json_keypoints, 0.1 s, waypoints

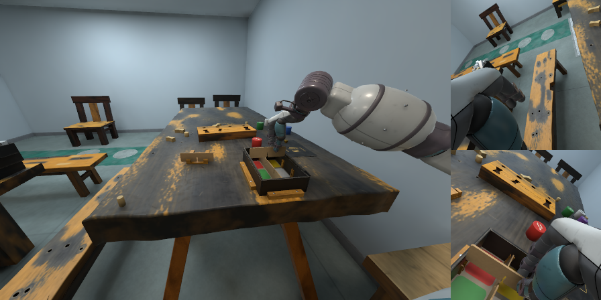R 598 -538 1087, 4 -2 -100, 91 -41 4, 0, tips 22 47 152, 30 65 154, 5 65 154. L 650 251 1286, 0 0 -100, -100 0 0, 119, tips 21 14 152, 30 -130 154, 6 -130 154. Base. Head -34 24. Camera 239 -51 1324, 76 -51 -41, -56 -83 0
{"right": {"points": [593.3, -535.5, 1207.0, 588.8, -534.1, 1086.7, 607.0, -542.2, 1087.6], "thumb": [22.0, 47.5, 152.5], "index": [30.4, 65.4, 153.8], "middle": [5.2, 64.8, 154.2]}, "left": {"points": [649.5, 251.1, 1406.3, 580.0, 251.0, 1286.3, 719.0, 251.0, 1286.2], "thumb": [21.5, 13.6, 151.9], "index": [29.9, -129.6, 153.6], "middle": [5.8, -130.2, 154.5]}, "base": [0.0, 0.0, 0.000], "head": [-0.593, 0.418]}

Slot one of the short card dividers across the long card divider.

{"right": {"points": [594.0, -536.3, 1195.8, 588.9, -533.9, 1075.5, 607.0, -542.5, 1076.2], "thumb": [23.8, 67.4, 144.8], "index": [29.4, 53.4, 148.9], "middle": [6.0, 57.1, 150.5]}, "left": {"points": [649.6, 250.9, 1406.3, 580.1, 250.9, 1286.2, 719.1, 250.8, 1286.3]}, "base": [-0.3, 0.2, 0.000]}
